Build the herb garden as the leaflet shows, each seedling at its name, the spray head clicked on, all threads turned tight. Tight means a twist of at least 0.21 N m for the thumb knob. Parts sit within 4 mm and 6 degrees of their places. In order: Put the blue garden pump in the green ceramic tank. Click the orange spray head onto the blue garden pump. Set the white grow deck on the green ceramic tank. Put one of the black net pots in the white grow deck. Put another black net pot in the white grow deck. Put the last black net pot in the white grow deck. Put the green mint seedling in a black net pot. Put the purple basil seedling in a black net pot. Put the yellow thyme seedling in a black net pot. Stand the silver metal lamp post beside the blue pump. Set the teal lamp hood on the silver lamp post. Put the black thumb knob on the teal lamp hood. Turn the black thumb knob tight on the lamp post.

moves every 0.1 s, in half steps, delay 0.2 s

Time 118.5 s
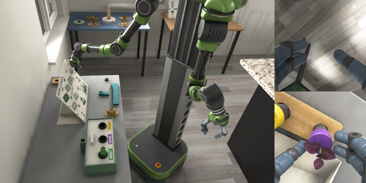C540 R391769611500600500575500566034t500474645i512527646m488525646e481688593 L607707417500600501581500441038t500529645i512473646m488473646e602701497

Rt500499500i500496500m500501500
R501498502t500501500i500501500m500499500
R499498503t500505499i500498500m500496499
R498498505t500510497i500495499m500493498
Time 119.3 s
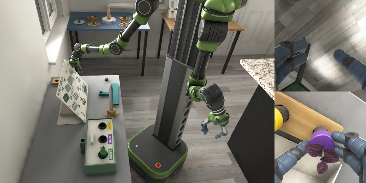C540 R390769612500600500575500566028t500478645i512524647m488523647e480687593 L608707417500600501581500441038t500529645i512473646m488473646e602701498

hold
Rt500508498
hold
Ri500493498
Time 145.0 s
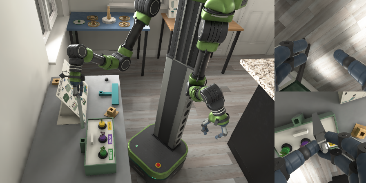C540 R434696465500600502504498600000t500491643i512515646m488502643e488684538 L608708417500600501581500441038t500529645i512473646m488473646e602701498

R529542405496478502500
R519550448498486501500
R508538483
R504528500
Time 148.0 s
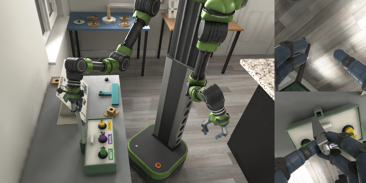C540 R438698441500600504512496599000t500492643i512515647m488501643e487674522 L608708417500600501581500441038t500529645i512473646m488473646e602701498

hold
Ri500484494
hold
hold
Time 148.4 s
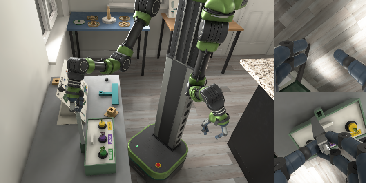C540 R438698441501600503524497597000t500492643i512515647m488501643e488675522 L608708417500600501581500441038t500529645i512473646m488473646e602701498

hold
R503498501505500502500
R503500501508500503500
R506500498513500505500
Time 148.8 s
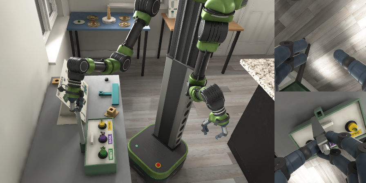C540 R438698441501600503524497597000t500492643i512515647m488501643e488675522 L608708417500600501581500441038t500529645i512473646m488473646e602701498

R506500498516500506500
R507498497516500506500
R506498498511500506500
R503498501506500504500
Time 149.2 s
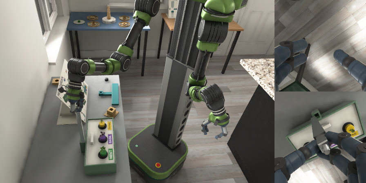C540 R438699441498600509524491597000t500492643i512515647m488501643e488673520 L608708417500600501581500441038t500529645i512473646m488473646e602701498

R501498502503500503500t500510496i500484493m500497498
hold
R502498504
hold
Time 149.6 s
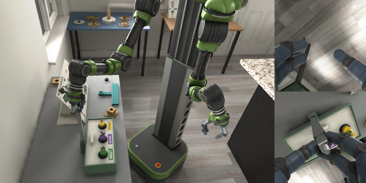C540 R439699440495599515524486596000t500492643i512515647m488501643e489672518 L608708417500600501581500441038t500529645i512473646m488473646e602701498

hold
R501500502
R501504502498500501500
R502510504
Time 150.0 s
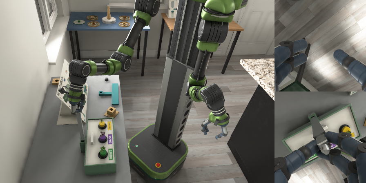C540 R439699440495599515524486596000t500492643i512515647m488501643e489672518 L608708417500600501581500441038t500529645i512473646m488473646e602701498

R502512504
R502512504498498501500
R499512503
R500514504
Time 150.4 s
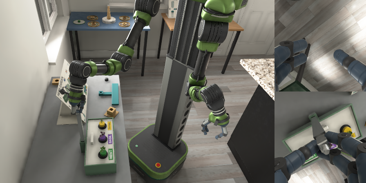C540 R439701440495599515524487596000t500492643i512515647m488501643e489673518 L608708417500600501581500441038t500529645i512473646m488473646e602701498

R500514504
R502514504
R501512502
R501512502i500483493m500497499
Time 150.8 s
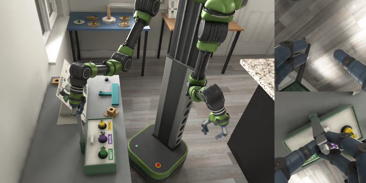C540 R439703440495599514523487596000t500492643i512515647m488501643e490673519 L608708417500600501581500441038t500529645i512473646m488473646e602701498

R501512502
R502512504
R502512504
R502512504
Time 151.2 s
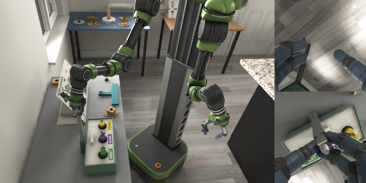C540 R439705440495599514523487596000t500492644i512515647m488501643e490674519 L608708417500600501581500441038t500529645i512473646m488473646e602701498

R501512502
R501512502
R499512503
R500512504t500509496i500483492
